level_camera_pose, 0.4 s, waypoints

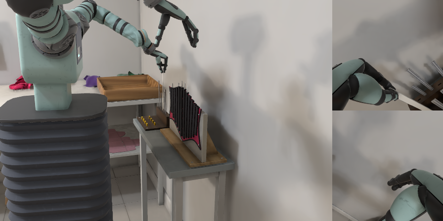R 24 98 929, 0 100 0, 99 0 14, 81, tips 13 -10 103, 18 89 104, 3 90 105. L -18 319 1722, 8 100 4, -92 9 -38, 0, tips 13 -35 105, 14 -46 106, 6 -36 57. Base. Camera 581, 0 29 96, 100 0 0
R506524482500600500599500514081t500500500i500500500m500500500 L495580681508600504408509462000t500500500i500500500m500500500 B500500500

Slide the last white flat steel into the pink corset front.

L496555679508600504408509462000t501493498i501506498m500500499
